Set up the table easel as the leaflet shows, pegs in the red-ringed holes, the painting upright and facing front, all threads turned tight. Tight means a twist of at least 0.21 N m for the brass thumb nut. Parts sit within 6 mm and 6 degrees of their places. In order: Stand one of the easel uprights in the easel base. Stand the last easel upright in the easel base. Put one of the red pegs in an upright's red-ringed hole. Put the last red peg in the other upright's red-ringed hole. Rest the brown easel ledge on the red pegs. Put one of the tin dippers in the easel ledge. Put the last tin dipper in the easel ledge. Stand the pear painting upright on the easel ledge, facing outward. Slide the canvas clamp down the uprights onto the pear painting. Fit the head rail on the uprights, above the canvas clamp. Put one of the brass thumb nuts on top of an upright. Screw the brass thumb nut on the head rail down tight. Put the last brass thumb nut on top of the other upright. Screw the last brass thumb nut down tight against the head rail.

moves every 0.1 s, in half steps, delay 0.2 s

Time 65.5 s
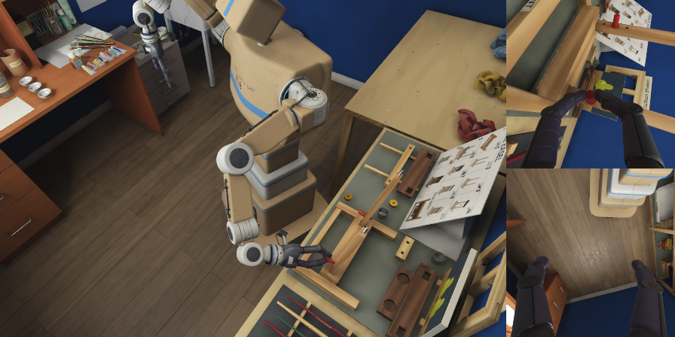C552 R403694519500600500551500414126t500426646i500574647e420621573 L540745354594534507532407518008t500512646i500488646e477684403

L513498493
hold
L504498500
hold
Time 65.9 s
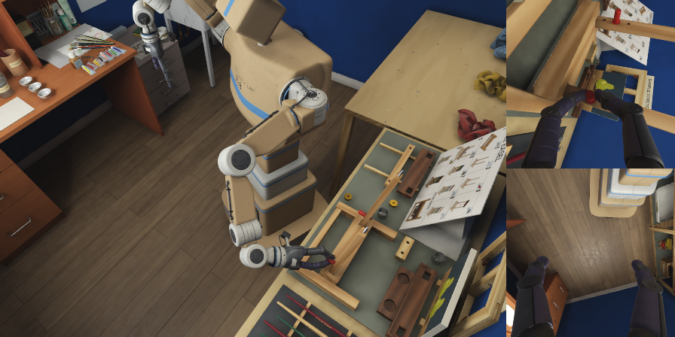C552 R403694519500600500551500414126t500426646i500574647e420621573 L542745352593535508533407518008t500512646i500488646e479685402

hold
hold
L502496502502500500500t500492497i500512496
Lt500501500i500501500
Lt500502500i500498500
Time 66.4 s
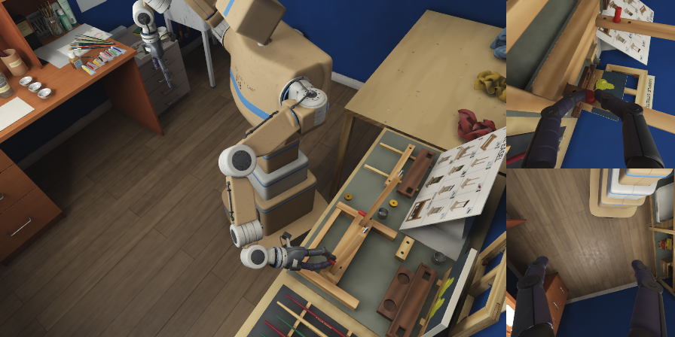C552 R403694519500600500551500414126t500426646i500574647e420621573 L542745352593535508533407518008t500512646i500487646e479685402

L498496502498500500500t500504500i500496500
L488492501t500506499i500494499
L474486501t500506500i500494500
L462482500t500504500i500497500
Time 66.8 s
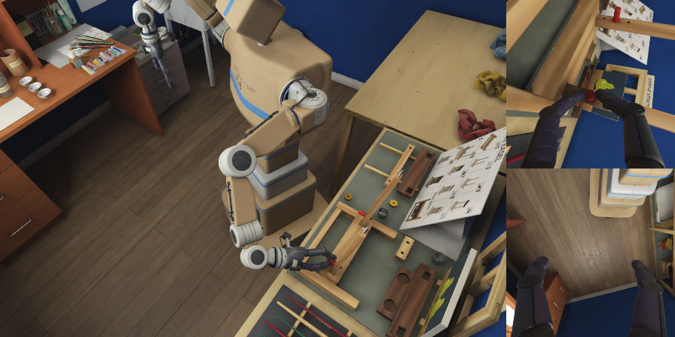C552 R403694519500600500551500414126t500426646i500574647e420621573 L541745351593535508533407518016t500516646i500484647e479685402

L456480500
L462482500
L474486501
L486492501
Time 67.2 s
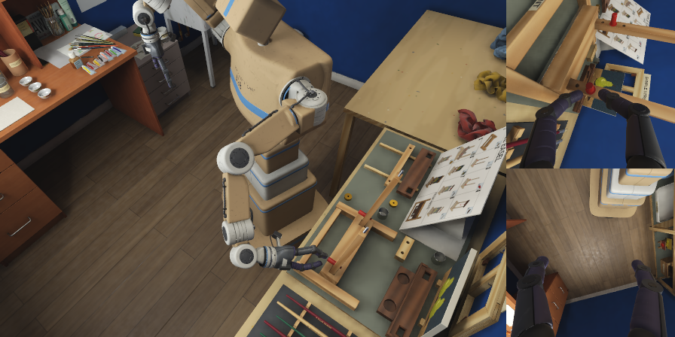C552 R403694519500600500551500414126t500426646i500574647e420621573 L533742351593535507533407518023t500520646i500480647e477684403

hold
hold
hold
B502501501
B507505505
